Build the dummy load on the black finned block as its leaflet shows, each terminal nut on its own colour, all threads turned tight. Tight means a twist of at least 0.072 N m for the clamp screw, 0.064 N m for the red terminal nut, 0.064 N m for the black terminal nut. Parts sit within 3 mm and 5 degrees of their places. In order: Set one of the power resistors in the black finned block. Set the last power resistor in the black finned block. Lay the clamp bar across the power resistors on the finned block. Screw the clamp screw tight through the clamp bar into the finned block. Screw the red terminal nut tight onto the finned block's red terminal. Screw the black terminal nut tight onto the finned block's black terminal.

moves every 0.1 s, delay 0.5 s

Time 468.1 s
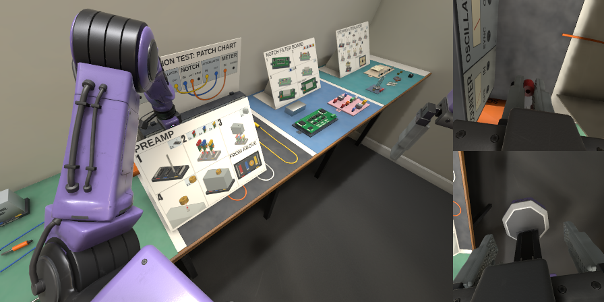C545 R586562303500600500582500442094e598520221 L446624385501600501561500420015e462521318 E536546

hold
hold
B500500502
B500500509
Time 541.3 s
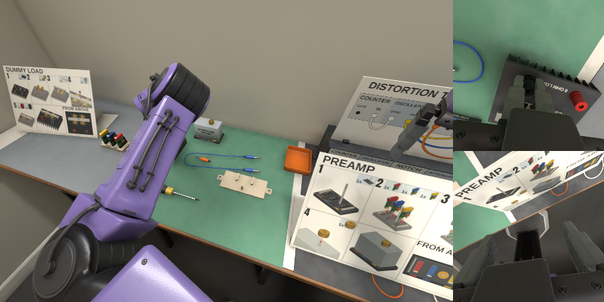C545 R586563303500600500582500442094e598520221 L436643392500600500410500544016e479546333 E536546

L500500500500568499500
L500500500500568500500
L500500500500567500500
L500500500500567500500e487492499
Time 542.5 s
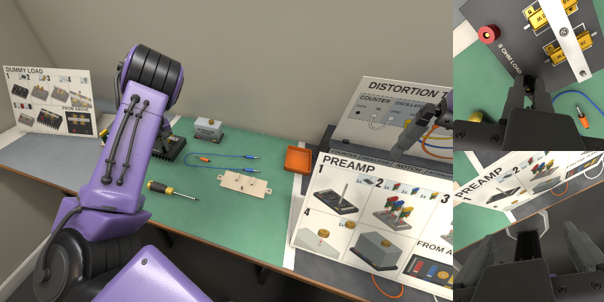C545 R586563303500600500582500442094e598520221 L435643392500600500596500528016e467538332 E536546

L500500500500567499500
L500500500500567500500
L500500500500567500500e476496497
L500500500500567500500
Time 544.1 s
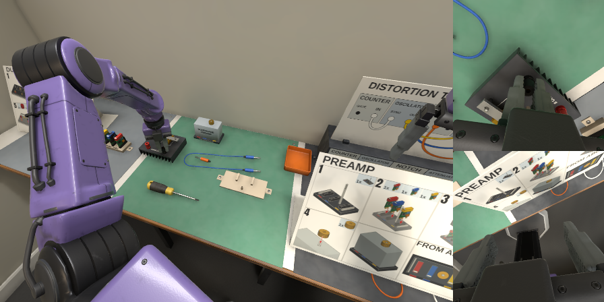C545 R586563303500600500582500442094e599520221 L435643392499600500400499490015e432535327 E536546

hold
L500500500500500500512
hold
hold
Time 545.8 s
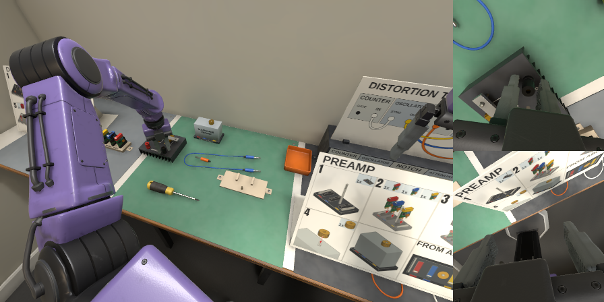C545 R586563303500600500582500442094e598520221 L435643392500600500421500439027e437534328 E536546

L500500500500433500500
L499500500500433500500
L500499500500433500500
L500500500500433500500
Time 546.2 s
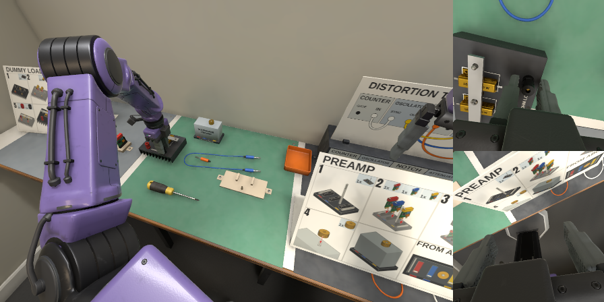C545 R586563303500600500582500442094e598520221 L435643392500600500493500400027e447533329 E536546

L500500499500433500500e525508503
L500500499500433500500
L500499500500433500500
L500500500500433500500
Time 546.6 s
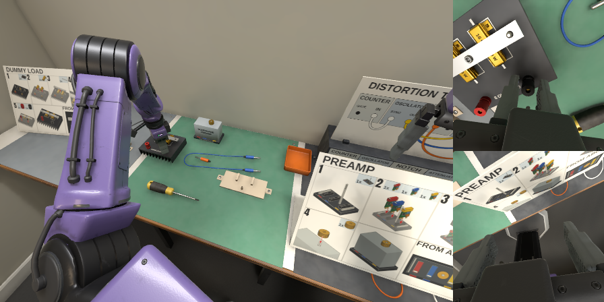C545 R586563303500600500582500442094e598520221 L435643392500600500569500428027e456534331 E536546

L500500500500433500500
L500500500500433500500e518510502
L500500500500433500500
L500500500500433500500
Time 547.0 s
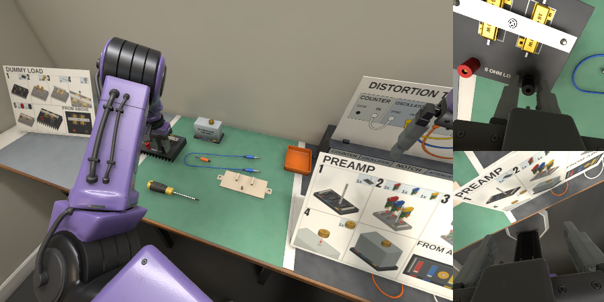C545 R586562303500600500582500442094e598520221 L435643392500600501600500502027e464537332 E536546

L500500500500433500500
L500500499500433500500e513509501
L500499500500432500500
L500500500500432500500
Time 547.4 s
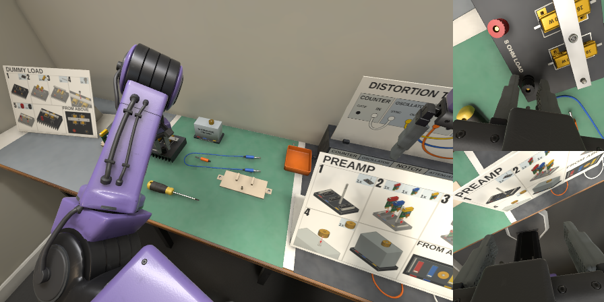C545 R586562303500600500582500442094e598520221 L435643392500600500565500576027e471540332 E536546

L500500500501432500500e510508501
L500500499500433500500
L500500500500433500500
L500500500500433500500e507507500
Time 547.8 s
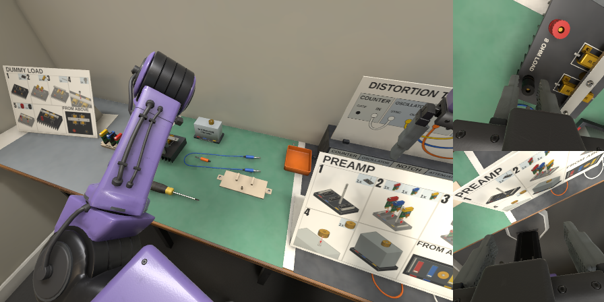C545 R586562303500600500582500442094e599520221 L435643391500600500488500599027e475543333 E536546

L500500500500435501500
L500499500500445500500
L500499500500460500500
L500499500500477500500
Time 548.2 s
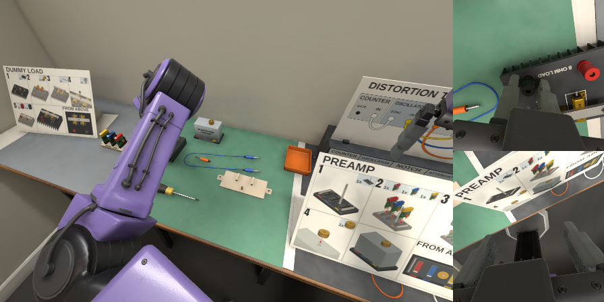C545 R586563303500600500582500442094e598520221 L435643392500600500418500558027e478546333 E536546

hold
hold
L500500500
hold
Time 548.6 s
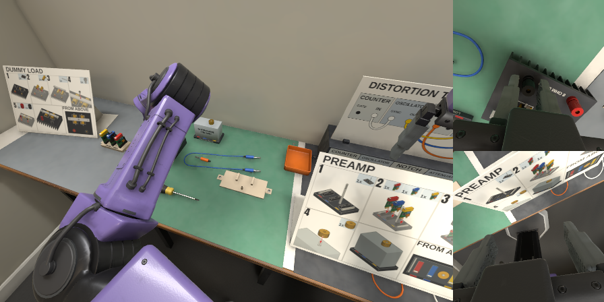C545 R586562303500600500582500442094e598520221 L435643392500600500401500488027e479547333 E536546

L500500500500500500485
hold
hold
hold
L500500500500502500496
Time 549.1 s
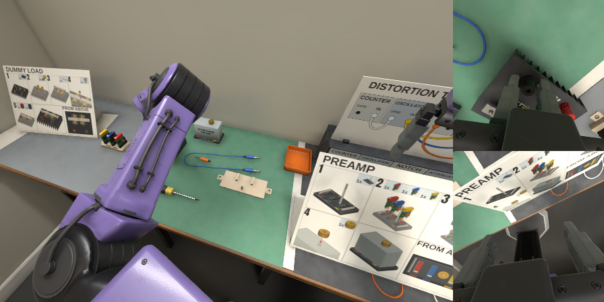C545 R586562303500600500582500442094e598520221 L436643392500600499401500483027e480547333 E536546

L500500500500510500500e502501500
L500500500500522500500
L499500500500540500500
L499500500500555500500e496496499
L499500500500564500500
L499500500500567500500e495495499
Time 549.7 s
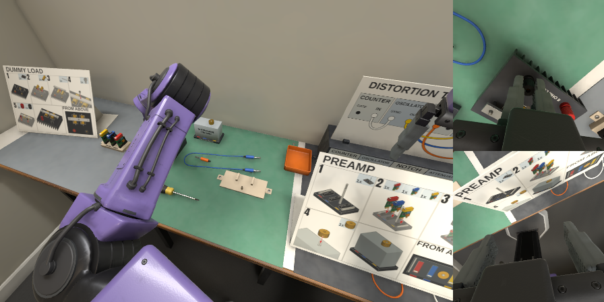C545 R586562303500600500582500442094e598520221 L435643392500600499401500484016e480547333 E536546

L499500500500567499500
L500500500500568499500
L500500500500568499500e491493500
L500500500500567500500
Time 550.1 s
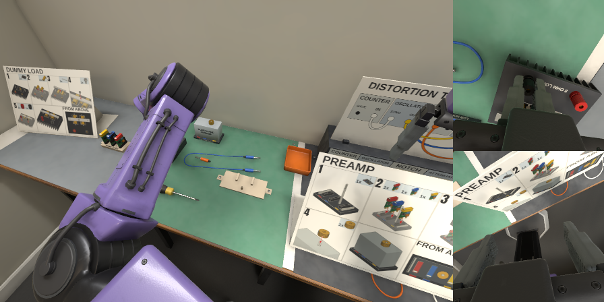C545 R586563303500600500582500442094e598520221 L435643392500600500406500534016e479546333 E536546

L500500500500567500500
L500500500500567500500
L500500500500568499500e487493500
L500500500500568499500
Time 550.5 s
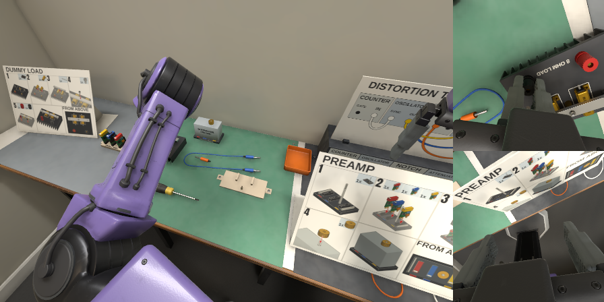C545 R586562303500600500582500442094e598520221 L435643392500600500463500593016e475543333 E536546

L500500500500567500500
L500500500500567500500
L500500500500567500500
L500500500500568500500e482493499
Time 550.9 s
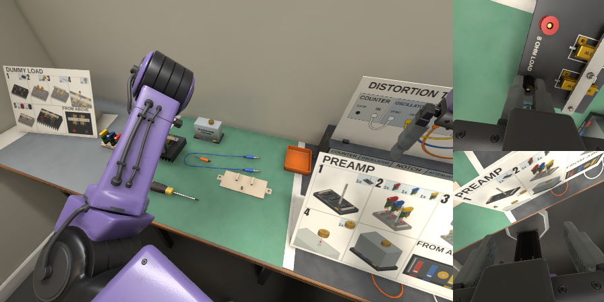C545 R586563303500600500582500442094e598520221 L435643392500600500553500585016e471541333 E536546

L500500500500567500500
L500500500500567500500
L500500500500567500500
L500500500500568500500e479494498
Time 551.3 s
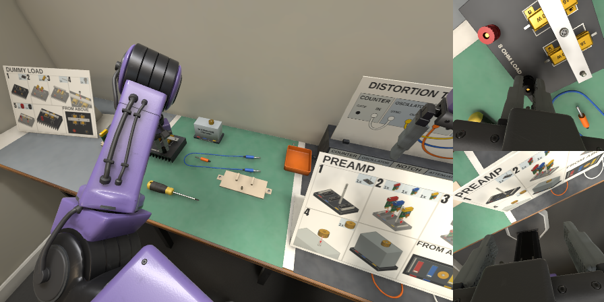C545 R586563303500600500582500442094e598520221 L435643392500600500596500528016e466538332 E536546

L500500500500568500500
L500500500500567500500
L500500500500567500500
L500500500500567500500
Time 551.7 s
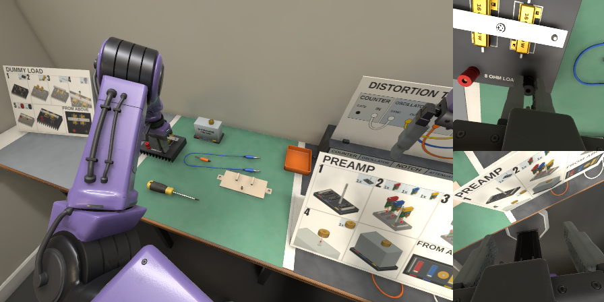C545 R586562303500600500582500442094e598520221 L435643392500600500585500448016e458535331 E536546

L500500500500567500500
L500500500500567500500e474501496
L500500500500567500500
L500500499500568499500
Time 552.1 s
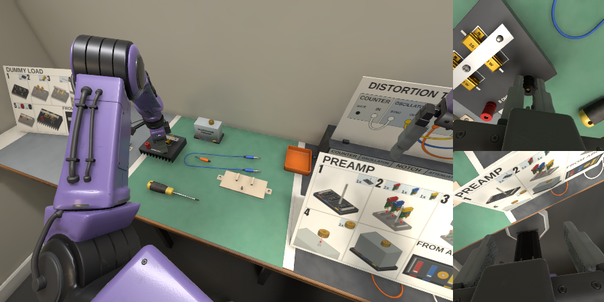C545 R586563303500600500582500442094e598520221 L435643392500600500518500402016e450533330 E536546

L500500499500568499500
L500500500500565500500
L500500500500554500495
L500500500500540500500
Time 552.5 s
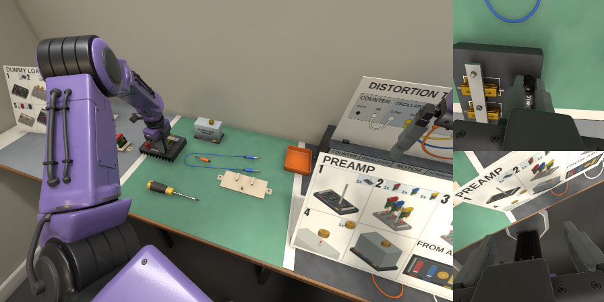C545 R586563303500600500582500442094e599520221 L435643392500600500432500427017e441533328 E536546

L500500500500523500500
L500500500500511500500
hold
hold
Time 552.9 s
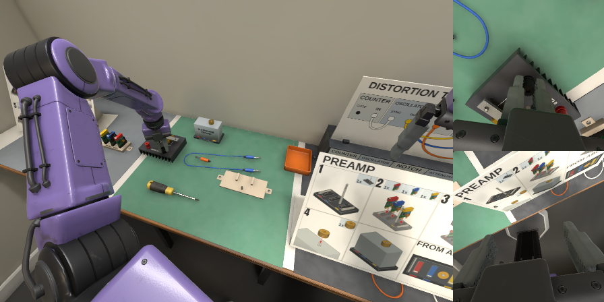C545 R586562303500600500582500442094e599520221 L435643392500600500401500490016e430536326 E536546

hold
hold
hold
L500500500500511500500e491504498
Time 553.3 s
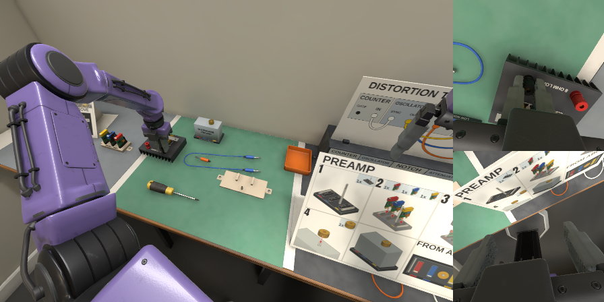C545 R586563303500600500582500442094e598520221 L435643392500600500402500518016e427537326 E536546

L500500500500522500500e480510496
L500500499500531500500e468518493
L500500499500530499500e460527491
L500500500500521499500e468524493
hold
L501500500500503500500
hold
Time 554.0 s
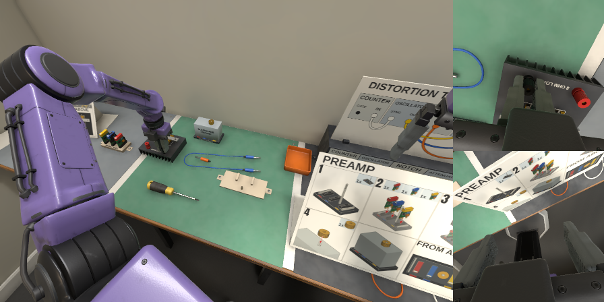C545 R586563303500600500582500442094e598520221 L435643392499600500406500533016e421540324 E536546

hold
L501500500500500500523
hold
hold
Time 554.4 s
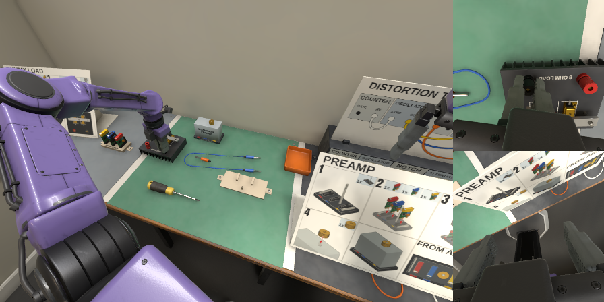C545 R586563303500600500582500442094e599520221 L435643392500600500416500554015e414546323 E536546

hold
L500498500
L500488500500498500500
L500476500500493500500
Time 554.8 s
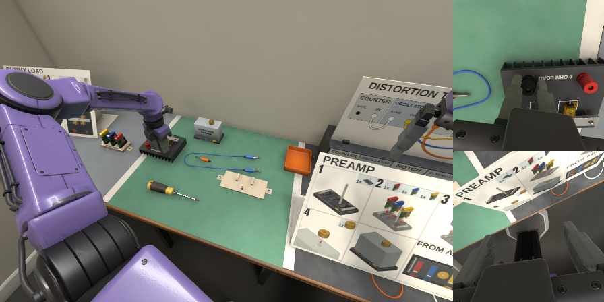C545 R586563303500600500582500442094e599520221 L435643392500600500416500555038e414546323 E536546

L500459500500480500500
L500449497500466500500
L503449486500455500500
L504460473500451500500e528451474
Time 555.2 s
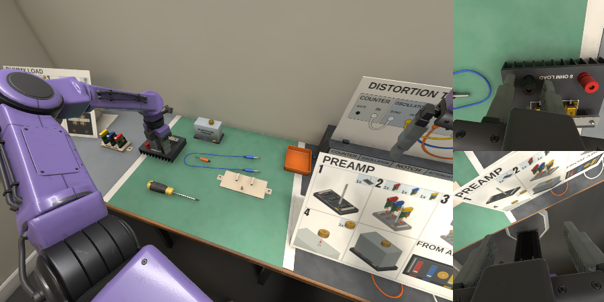C545 R586563303500600500582500442094e599520221 L435643391500600500416500554038e414545322 E536546

L505477466500458500500e533454474
L504490468500468500500e534464480
L503498479499482500500e522480489
hold
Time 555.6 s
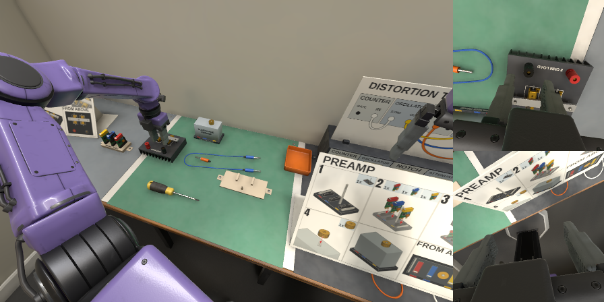C545 R586563303500600500582500442094e599520221 L436625389500600500401500515038e418534317 E536546

hold
L499501500
hold
hold
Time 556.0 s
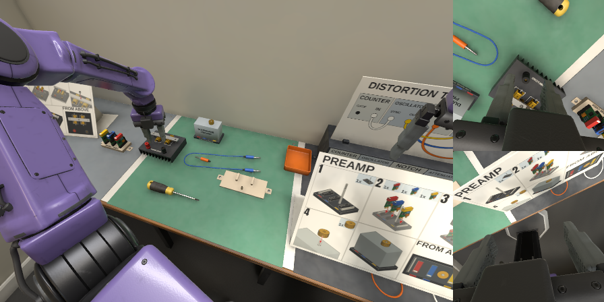C545 R586563303500600500582500442094e598520222 L437620380500600501402500479038e428520310 E536546

hold
hold
L501500499
hold
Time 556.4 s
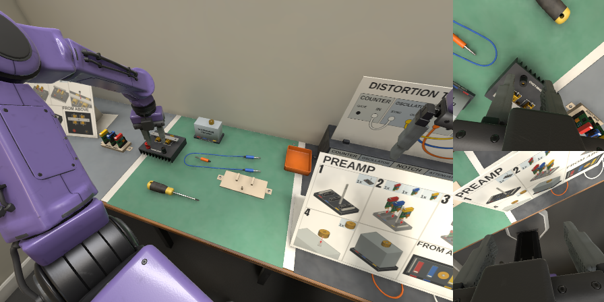C545 R586563303500600500582500442094e599520221 L437621379500600500403500477038e429520309 E536546

hold
hold
hold
hold
hold
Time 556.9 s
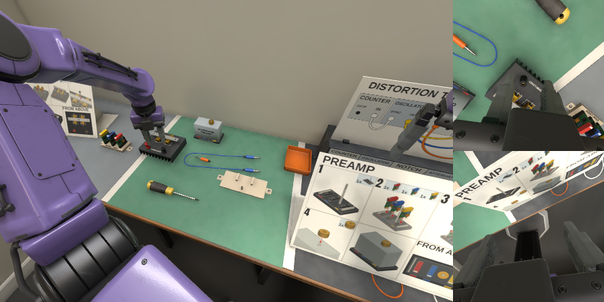C545 R586563303500600500582500442094e599520221 L438621379500600500403500478038e429519309 E536546

hold
hold
hold
hold
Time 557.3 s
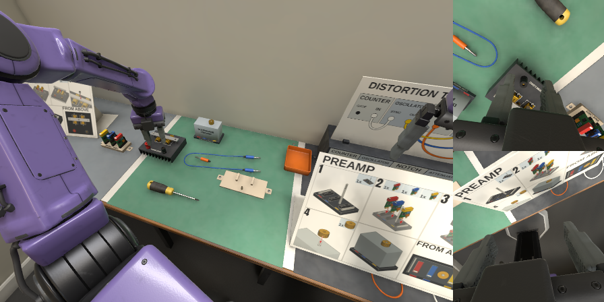C545 R586563303500600500582500442094e598520221 L438620379500600500403500478038e429519309 E536546

hold
hold
hold
hold
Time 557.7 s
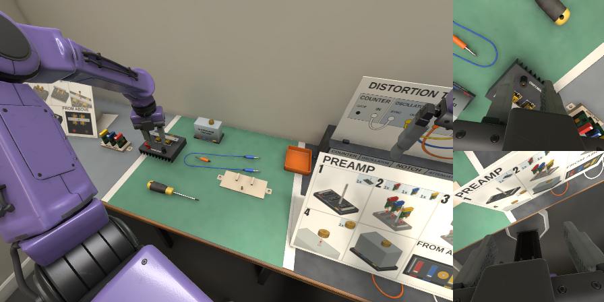C545 R586563303500600500582500442094e598520221 L438620379500600500403500478038e429519309 E536546

done
